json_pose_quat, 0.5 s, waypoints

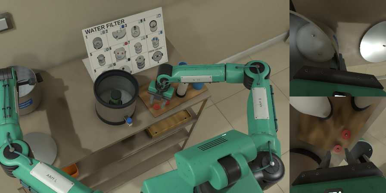R 599 -127 54, -7 6 -100, -65 -76 0, 46. L 756 490 92, -2 1 -100, -99 17 2, 3. Base. Camera -99 349 1374, 48 -27 -84, -36 -93 10
{"right": {"position": [0.599, -0.127, 0.054], "rotation": [0.018, -0.936, 0.348, 0.045], "gripper": 0.046}, "left": {"position": [0.756, 0.490, 0.092], "rotation": [0.004, 0.646, -0.763, -0.011], "gripper": 0.003}, "base": [0.000, 0.000, 0.000]}

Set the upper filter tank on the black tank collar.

{"right": {"position": [0.598, -0.128, 0.055]}, "left": {"position": [0.686, 0.365, 0.211], "rotation": [-0.004, 0.645, -0.764, -0.002], "gripper": 0.000}}
